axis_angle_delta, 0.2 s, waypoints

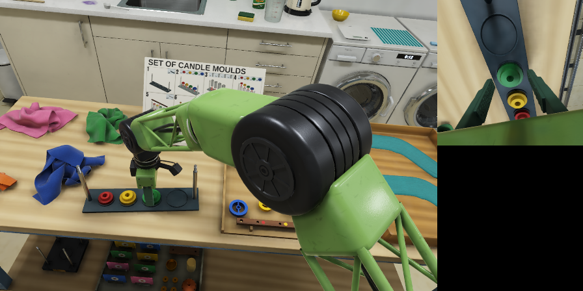R 996 209 38, 0 0 -100, -91 42 0, 66. Base. Camera 445 346 760, 61 -40 -68, -48 -87 8

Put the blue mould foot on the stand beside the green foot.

position: -0.1 -0.3 4.5; rotation: 0.00 0.03 1.00 0.2
base: 0.0 0.0 0.0
